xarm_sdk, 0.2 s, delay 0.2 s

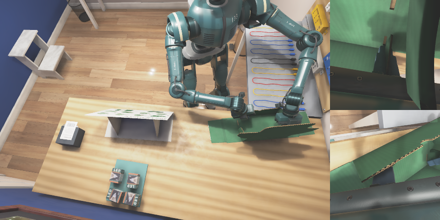R 520 51 43, 13 48 -87, 23 84 50, 0. L 661 205 22, 58 -16 -80, 26 96 0, 2. Base. Camera 787 -400 1035, -42 1 -91, 26 96 -11
right.set_servo_cartesian([519.9, 50.9, 43.0, 150.3, -0.2, 164.7])
right.set_gripper_position(0)
left.set_servo_cartesian([661.4, 204.9, 22.2, -179.9, 36.7, 164.8])
left.set_gripper_position(18)
base.move(0.0, 0.0, 0.0)

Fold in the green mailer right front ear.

right.set_servo_cartesian([539.9, 8.3, 119.6, 147.0, 5.9, 160.2])
left.set_servo_cartesian([661.5, 204.9, 20.3, -180.2, 36.9, 164.8])
left.set_gripper_position(0)
